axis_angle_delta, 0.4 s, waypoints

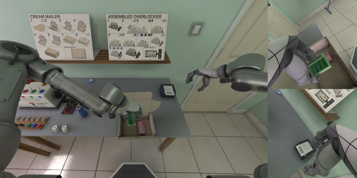R 546 -362 1053, 6 4 -100, 88 47 7, 60, tips 12 13 134, 25 89 135, 7 89 136, -11 90 131. L 400 11 924, -1 11 -99, -11 99 11, 43, tips 13 -20 134, 25 -79 136, 7 -79 135, -11 -78 131. Base. Head 0 46. Camera 135 -3 1449, 69 0 -72, 0 -100 0

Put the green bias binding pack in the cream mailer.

right position: 0.1 0.2 0.0; rotation: -0.81 0.59 -0.02 0.1; gripper: 6.0; thumb: 0.0 0.0 0.0; index: 0.0 0.0 0.0; middle: 0.0 0.0 0.0; ring: 0.0 0.0 0.0
left position: 0.1 0.5 -8.0; rotation: -0.99 -0.05 0.11 5.3; gripper: 2.9; thumb: -0.1 -1.5 -0.2; index: 0.0 0.8 -0.2; middle: 0.0 0.4 -0.1; ring: 0.0 0.2 0.0
base: 0.0 0.0 0.0
